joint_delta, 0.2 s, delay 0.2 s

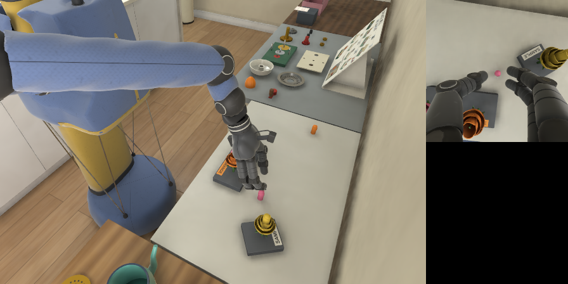R joints 128 35 -124 111 -61 1 -110, 834 -186 102, 42 2 -91, 6 -100 1, 38, tips 0 -31 177, 15 29 178, -15 29 178. Torso joints 529. Base. Camera 939 -704 749, -32 63 -70, 89 46 0

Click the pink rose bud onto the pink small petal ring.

R481475500434478596465488t500506500i500494500m500495500 B500500500
